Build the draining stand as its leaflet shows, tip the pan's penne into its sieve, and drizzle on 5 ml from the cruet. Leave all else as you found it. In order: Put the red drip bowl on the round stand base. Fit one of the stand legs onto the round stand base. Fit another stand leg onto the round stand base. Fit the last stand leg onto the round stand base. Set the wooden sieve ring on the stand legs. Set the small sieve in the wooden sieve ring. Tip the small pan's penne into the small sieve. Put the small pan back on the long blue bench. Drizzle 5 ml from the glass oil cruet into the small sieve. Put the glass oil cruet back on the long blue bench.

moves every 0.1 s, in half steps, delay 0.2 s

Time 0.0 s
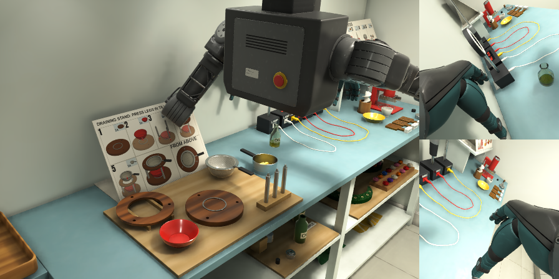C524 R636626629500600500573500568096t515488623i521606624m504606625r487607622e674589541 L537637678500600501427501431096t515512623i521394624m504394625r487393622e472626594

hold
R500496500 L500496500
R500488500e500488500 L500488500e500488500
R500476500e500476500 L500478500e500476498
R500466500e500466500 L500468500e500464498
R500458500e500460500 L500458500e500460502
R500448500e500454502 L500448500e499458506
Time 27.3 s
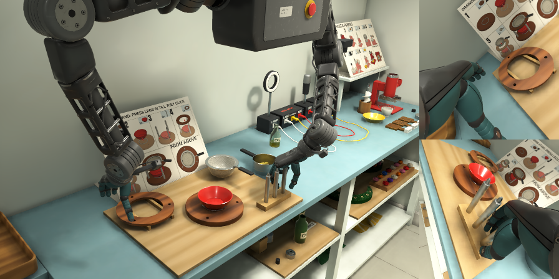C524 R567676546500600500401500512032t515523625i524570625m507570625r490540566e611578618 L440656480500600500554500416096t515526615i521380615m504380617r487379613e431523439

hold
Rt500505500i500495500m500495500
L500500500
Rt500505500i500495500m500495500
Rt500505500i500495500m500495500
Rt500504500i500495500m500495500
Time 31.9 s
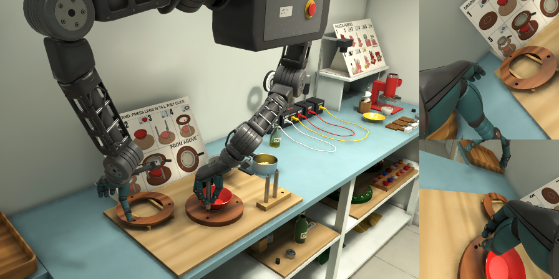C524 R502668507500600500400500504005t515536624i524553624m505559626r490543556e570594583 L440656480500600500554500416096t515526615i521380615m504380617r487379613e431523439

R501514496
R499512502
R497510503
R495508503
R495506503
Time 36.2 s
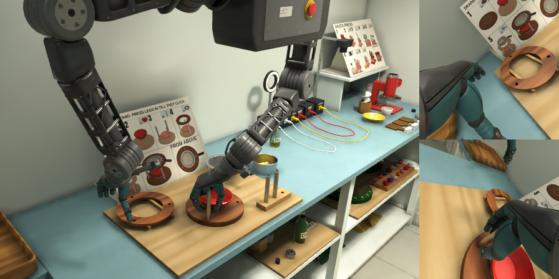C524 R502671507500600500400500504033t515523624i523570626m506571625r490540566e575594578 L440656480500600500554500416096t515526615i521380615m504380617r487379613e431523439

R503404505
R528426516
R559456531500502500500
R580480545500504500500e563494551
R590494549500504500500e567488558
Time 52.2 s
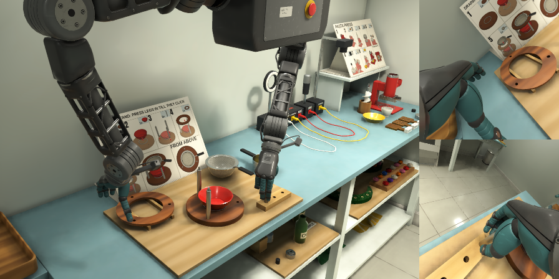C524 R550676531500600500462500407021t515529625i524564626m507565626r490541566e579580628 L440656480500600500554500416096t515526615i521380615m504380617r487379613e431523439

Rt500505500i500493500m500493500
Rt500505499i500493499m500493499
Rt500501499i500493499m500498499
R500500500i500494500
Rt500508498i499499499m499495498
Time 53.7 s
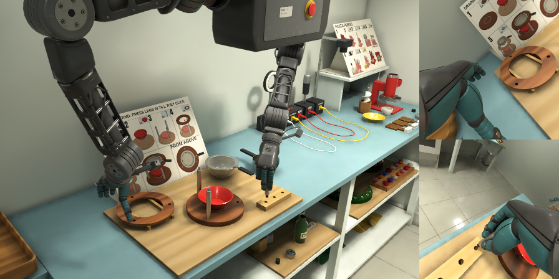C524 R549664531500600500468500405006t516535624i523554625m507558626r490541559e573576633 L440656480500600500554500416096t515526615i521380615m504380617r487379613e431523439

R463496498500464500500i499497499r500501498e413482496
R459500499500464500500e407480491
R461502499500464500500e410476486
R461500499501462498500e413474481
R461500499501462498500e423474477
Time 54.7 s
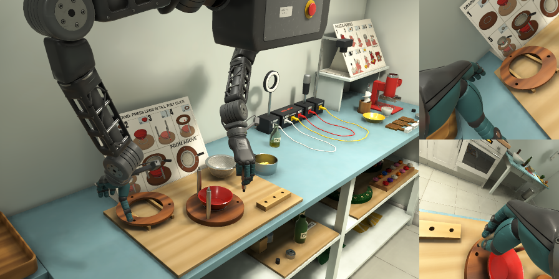C524 R529663531500600501531501405006t516535624i523554625m507558626r490543556e536567625 L440656480500600500554500416096t515526615i521380615m504380617r487379613e431523439

R496522501500496500500t498512497i499496499m499491496e522526489
Rt499510497i500497499m499492496e513514495
hold
hold
hold
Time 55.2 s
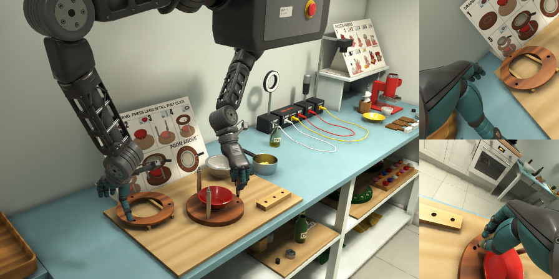C524 R526667531500600500539500408006t515535625i523553625m506558626r490543556e539571623 L440656480500600500554500416096t515526615i521380615m504380617r487379613e431523439

R502510501
R503520505e519516495
R503520505e526518496
R503514503e522516497
R500512500e517514494
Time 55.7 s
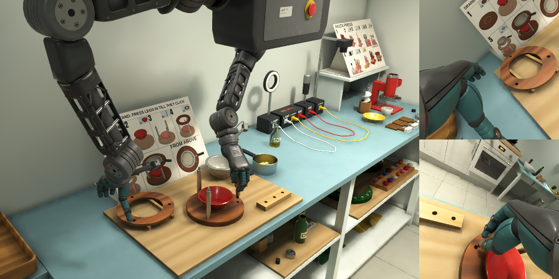C524 R527670532500600500539500408006t515535624i524553625m506558626r490543556e542574622 L440656480500600500554500416096t515526615i521380615m504380617r487379613e431523439

R499510496e516514490
R499508494e516514490
R499508496e515514492
R500508498e515512492
R500508500e515510494
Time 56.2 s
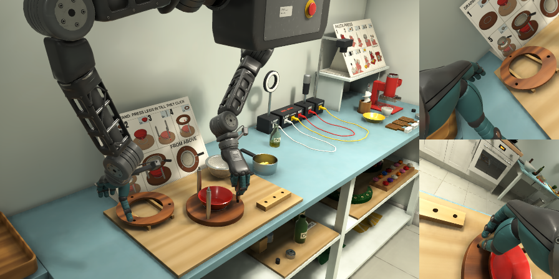C524 R527673531500600500539500408006t515535624i524553625m506558626r490543556e546577620 L440656480500600500554500416096t515526615i521380615m504380617r487379613e431523439

Re509506496
hold
hold
hold
R500512500t498508498i499499500m500493497e514512490
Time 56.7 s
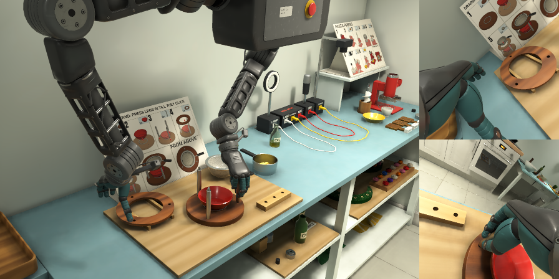C524 R527674531500600500539500408006t515535624i524553625m506558626r490543556e548579619 L440656480500600500554500416096t515526615i521380615m504380617r487379613e431523439

R498526500t498506498i499500500m500494497e528522481
R502532500t498505499m500495498r500500501e531526476
R500534502t499505499i500501500r500499503e529522475
R500534502m500497500e519518477
R503532503t501507498i500499500r500499503
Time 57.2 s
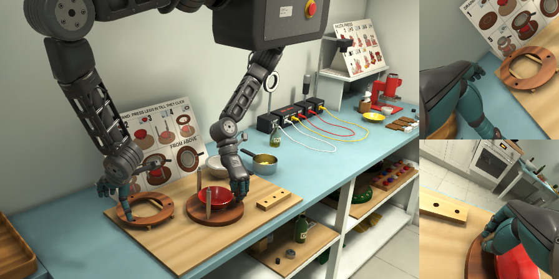C524 R526678531500600500539500408008t514532625i523555625m506556625r490542557e554583615 L440656480500600500554500416096t515526615i521380615m504380617r487379613e431523439

R503532505
R503528505t501507498r500500502
R503518505m500500499r500500502
R503506505
R503496505t501506499r500499502
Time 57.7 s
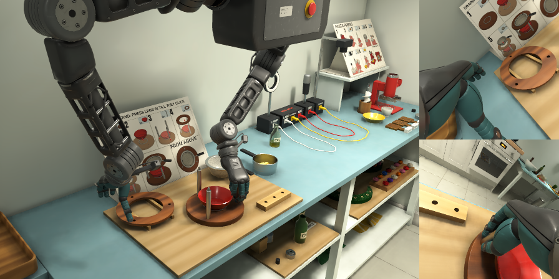C524 R526679531499600500539500408009t514531625i523555626m506555625r490541561e555584615 L439656480500600500554500416096t515526615i521380615m504380617r487379613e431523439

R503486505i500499499m500499500
R503480503m500499500
R500478502
R500484500
Rt500504499i500501500
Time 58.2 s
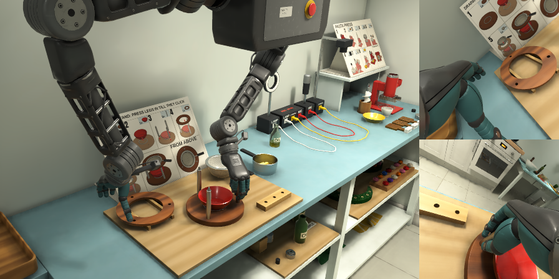C524 R527675531500600500539500408009t515533625i524555625m506558626r490540563e555583617 L440656480500600500554500416096t515526615i521380615m504380617r487379613e431523439

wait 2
Rt500502499m500498499
Rt500499500i500499500m500499500
Rt500498500i500502500m500502500
Rt500496500i500504500m500505500
Rt500491499i500511500m500511499r500500501
R500502500t500491499i500512500m500511499r500500502
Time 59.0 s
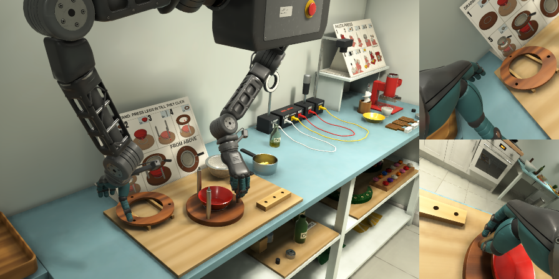C524 R527674531500600500539500408013t515531625i524557625m506560626r490540563e555583617 L440656480500600500554500416096t515526615i521380615m504380617r487379613e431523439

Rt500494499i500510500r500500502
Rt500498500r500500502
hold
Rm500499500
Rt500501500m500499500
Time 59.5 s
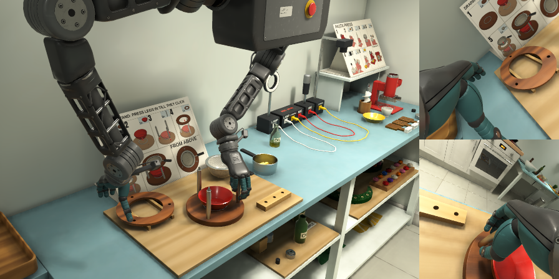C524 R527675531500600500539500408032t515523624i524570625m506570625r490540566e555583617 L440656480500600500554500416096t515526615i521380615m504380617r487379613e431523439

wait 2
Li499501501m500501500
Lt500497502i498504503m500517503r500509503
Lt501492505i496509506m500554493r500543503
Lt500488507i495512507m501567472r501573479
Lt502489506i496511505m502552458r502565454
Lt502493504m502523466r500533457
Lt499497501m501507483r501508478
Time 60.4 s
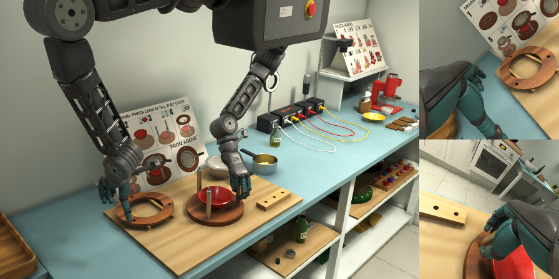C524 R527675531500600500539500408032t515523624i524570625m506570625r490540566e555583617 L440656480500600500554500416086t515517621i516390622m505443600r489442605e431523439

Lt499499500r501501493
Lt499499500r501500494
hold
hold
hold
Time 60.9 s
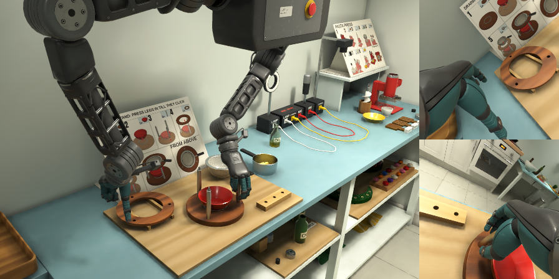C524 R527675531500600500539500408032t515523624i524570625m506570625r490540566e555583617 L440656480500600500554500416072t515512623i515395623m506457575r490460567e431523439

R500488500 L508506508500498500500t500493502i500505502
R500472500 L517512521500496500500t500485502i500518497
R500446502 L534522539500492500500i500518496
R500424502 L548530555500490500500i500514490e535558484
R502408501 L559538566500488500500
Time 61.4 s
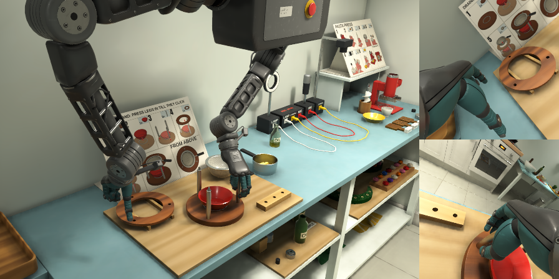C524 R527670531500600500539500408032t515523624i524570625m506570625r490540566e556581620 L442658483500600500556500417055t515503625i515409624m506457575r490460566e434528437

R503406503502498501500e490472537 L562542572500486500500i500504492
R510436514505490511500e494472534 L561540568500486500500t499500497
R519474526509482521500 L553536561500488500500t500496493i500502496
R524498531510480524500 L539526544500492500500t500495492
R524504533510478526500 L525516527500494500500t500496492
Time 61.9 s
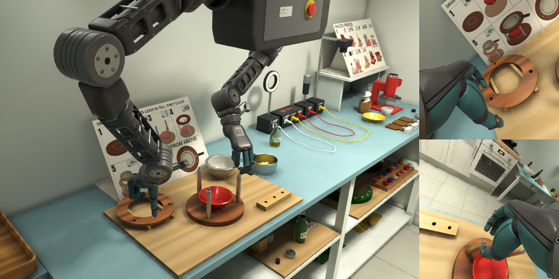C524 R528650533494600502544505410032t515523624i524570625m506570625r490540566e555574630 L458668501500600500565500424043t515496624i515419611m506457575r490460566e449549435

R522504534510478526500 L509506512t499496492
R524504533510478526500 Lt500496492
R524506531510478526500 Lt500496501i501504500m500500499
R522506532510478526500 Lt500500501i500499500
R522506534510478526500 Lt500500498i500499500
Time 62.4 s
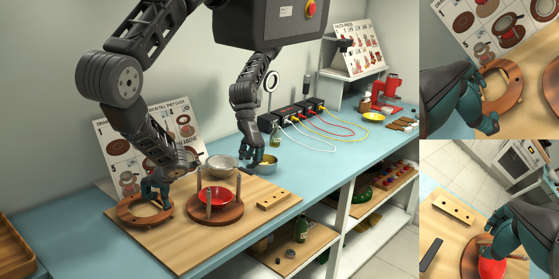C524 R533651543469595508557525422032t515523624i524570625m506570625r490540566e560571636 L462671506500600500568500427034t515487611i515420610m506457575r490460566e452553435

R523506536510478526500e544492521
R523506536510478526500e561498516 Lm500500501
R524504533510478526500e573498514 Lt500500499
R524506533510478526500e576494511
R523506536511478528500e578488508
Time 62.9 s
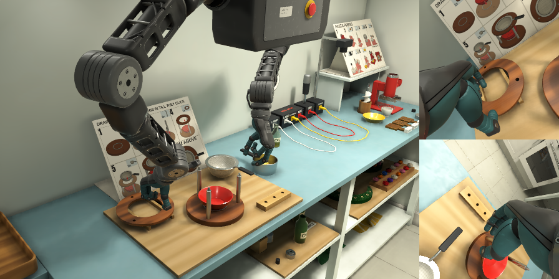C524 R539652553443582507563549440032t515523624i524570625m506570625r490540566e574569641 L462671506500600500568500427034t515487610i515420610m506457574r490460566e452553435

R521506536511478528500e579484506
R521506536510478526500e581480504
R522508534510478526500e581478502
R523508536511478528500e578474498
R521508536511478528500e575472497
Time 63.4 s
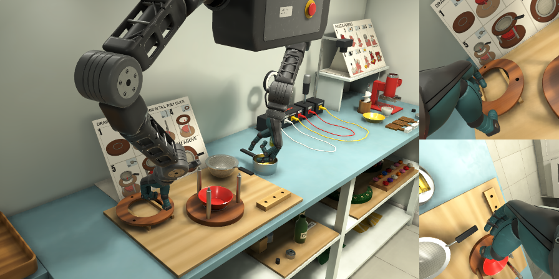C524 R544653562423564499559570459032t515523624i524570625m506570625r490540566e595564643 L462671506500600500568500427033t515487609i515420610m506457575r490460566e452553435

R518508535512478526500e570474492
R515514527510478526500e560480486
R509520521511478528500
R503528512511478528500
R497532505510478526500
